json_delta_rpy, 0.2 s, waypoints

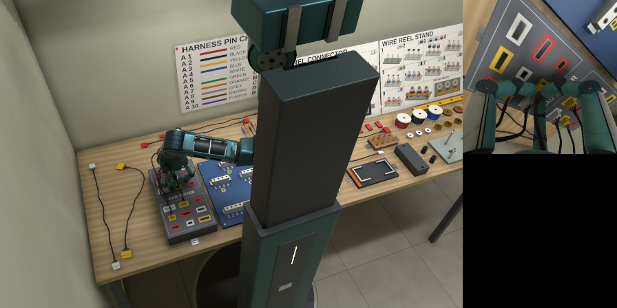R 225 227 841, -11 -1 -99, -99 -11 11, 9, tips 0 -15 135, 10 6 134, -11 6 135. Base. Camera -611 385 1924, 61 -26 -75, -37 -93 2

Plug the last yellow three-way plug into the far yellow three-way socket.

{"arm": {"position": {"x": -1.9, "y": -0.5, "z": 0.3}, "rotation": {"roll": 0.3, "pitch": -5.2, "yaw": 7.0}, "grip": 0.00, "thumb": {"thumb_x": 0.0, "thumb_y": 8.2, "thumb_z": -6.2}, "index": {"index_x": -9.8, "index_y": -5.9, "index_z": -7.2}, "middle": {"middle_x": 10.9, "middle_y": -5.9, "middle_z": -9.0}}}
